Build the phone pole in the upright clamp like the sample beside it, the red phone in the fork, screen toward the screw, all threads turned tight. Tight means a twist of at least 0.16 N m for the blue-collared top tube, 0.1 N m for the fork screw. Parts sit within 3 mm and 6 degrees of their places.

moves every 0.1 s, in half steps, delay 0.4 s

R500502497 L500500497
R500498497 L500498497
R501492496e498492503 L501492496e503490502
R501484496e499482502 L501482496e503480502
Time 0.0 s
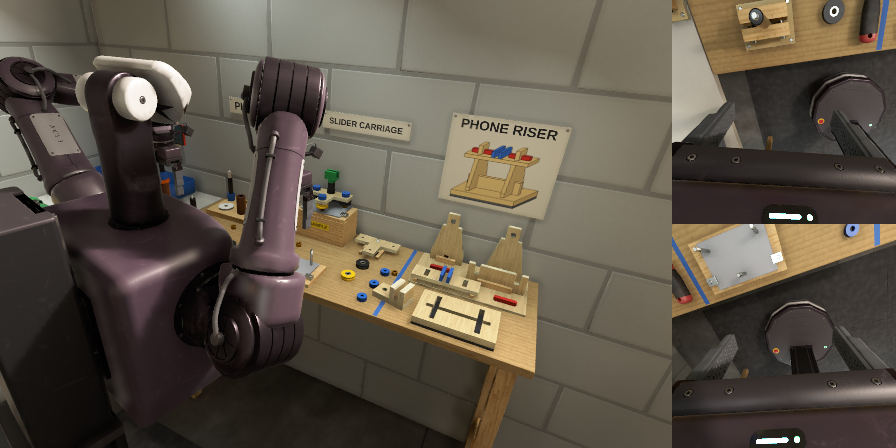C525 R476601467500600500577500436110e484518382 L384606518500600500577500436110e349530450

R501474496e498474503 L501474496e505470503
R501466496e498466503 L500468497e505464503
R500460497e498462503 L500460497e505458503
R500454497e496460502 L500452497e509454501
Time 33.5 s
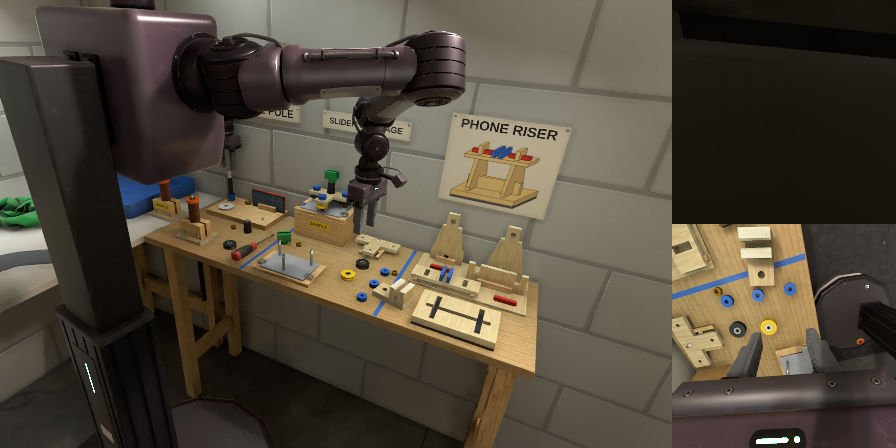C525 R523609473500600500440500420050e536509409 L403621614502600503589500455037e367523554

L505514506493502500500
hold
hold
hold
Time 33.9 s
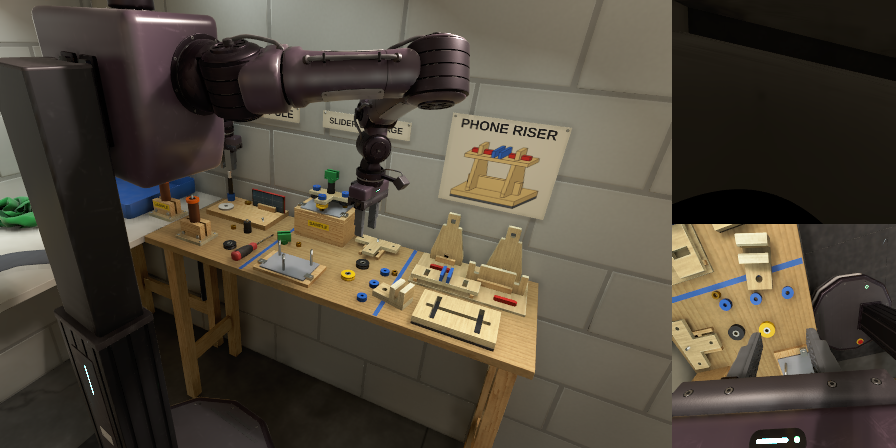C525 R524609471500600501440501420050e536509409 L403621615501600509594502466037e367525553

L499512504486496502500
R498502506 L495516507498502499500
L493518507507506493500
L492516501505510496500
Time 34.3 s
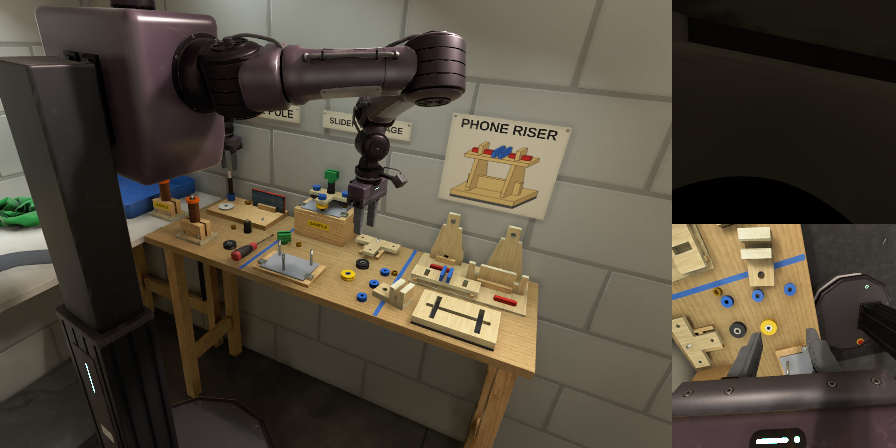C525 R524609473500600500440500420050e536509409 L404621615503599510593501464037e363523554

L496500495503510500500
L497494493500506500500
hold
L498500496500500500500
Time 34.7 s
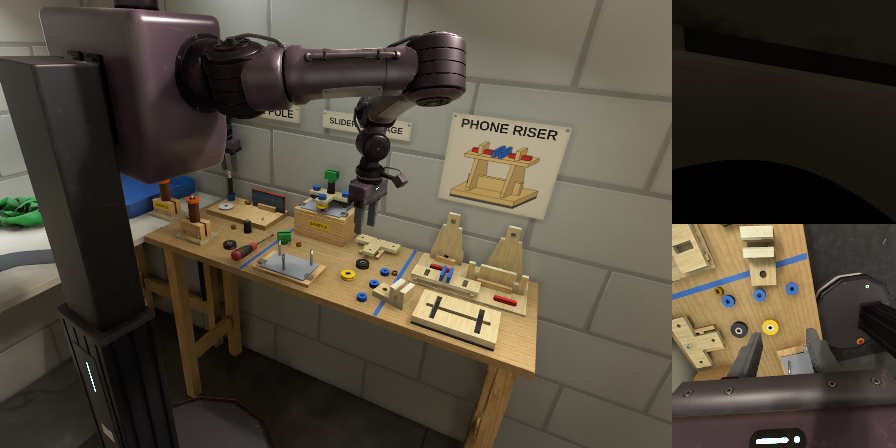C525 R524609475500600500440500420050e536509409 L404624617508599515592499461037e358524553

hold
L498502499
L500496497
L499476494504502498500
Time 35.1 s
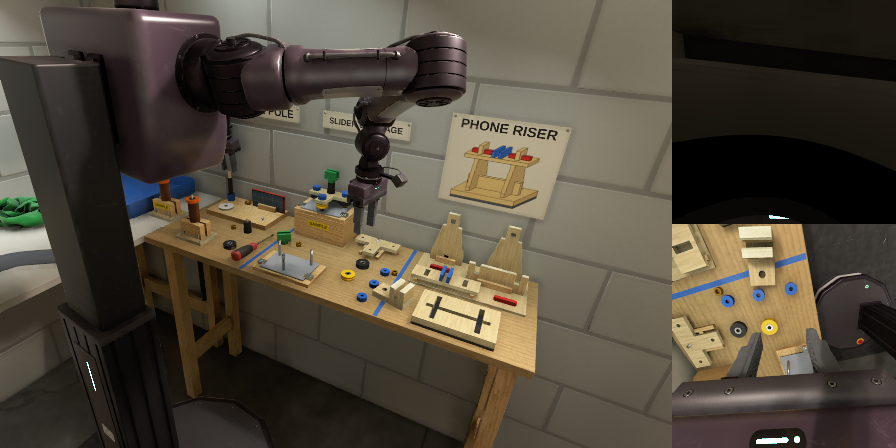C525 R524609474500600500440500420050e536509408 L404623616509598515590499457037e355523553

L497462493510502497500
L497486493510502497500
L499520494507502497500
L501526498
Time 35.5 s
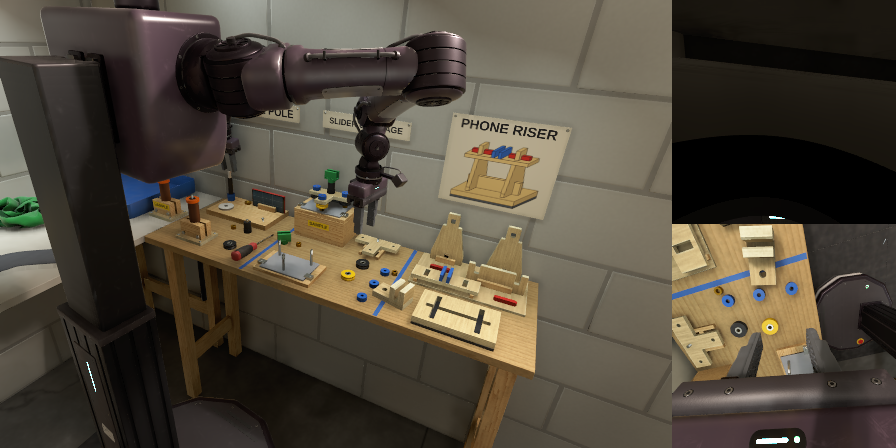C525 R524609474500600500440500420050e536509408 L404622616509598515590499457037e355523552

hold
hold
hold
hold
